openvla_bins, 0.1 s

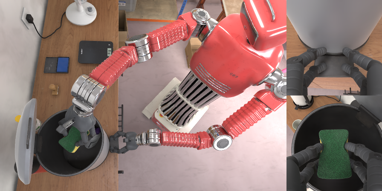R -243 142 650, -40 66 64, -79 -60 12, 41, tips 18 -28 147, 18 29 147, -18 31 147, -18 -30 147. L -157 259 981, -89 22 41, -9 -94 32, 30, tips 18 23 147, 18 -23 147, -18 -23 146, -18 23 146. Camera 1065, 11 -33 -94

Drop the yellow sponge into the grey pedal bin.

127 131 133 128 128 128 119 128 122 128 128 134 128 128 134 128 128 121 128 128 128 128 128 128 128 61 128 128 128 128 128 128 128 128 128 128 128 128
